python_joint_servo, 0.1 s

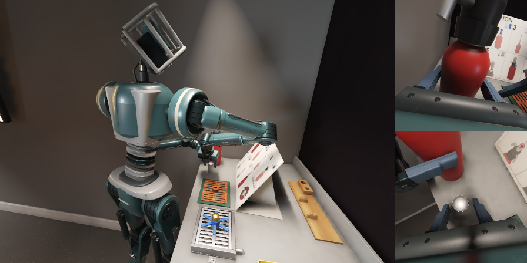R joints 69 49 -112 130 -156 70 92, 366 -153 54, 47 7 -88, 13 -99 0, 54. L joints 21 5 -41 80 -97 33 -68, 486 -129 99, 36 -92 -18, -93 -36 0, 83. Torso joints 500. Base. Camera -500 -574 573, 81 49 -31, 52 -85 4
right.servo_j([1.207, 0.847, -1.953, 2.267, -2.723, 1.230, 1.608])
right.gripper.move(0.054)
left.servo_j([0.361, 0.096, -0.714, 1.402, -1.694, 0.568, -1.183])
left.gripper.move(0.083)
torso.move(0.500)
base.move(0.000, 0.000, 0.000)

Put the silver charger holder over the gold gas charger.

right.servo_j([1.183, 0.830, -1.953, 2.215, -2.740, 1.198, 1.604])
left.gripper.move(0.073)
